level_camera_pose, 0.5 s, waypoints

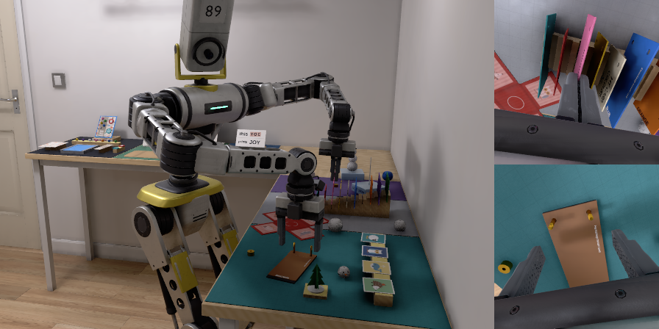R 130 465 1073, 1 100 -1, 89 -1 -46, 82. L 282 396 1442, -5 100 1, 98 5 -21, 1. Base. Camera 512, 0 24 97, 100 0 0
R533616518501600499589499454082 L571599610495600501598505479001 B500500500

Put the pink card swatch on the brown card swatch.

R535591535525597494590474466082 L568586599479598503596521480000
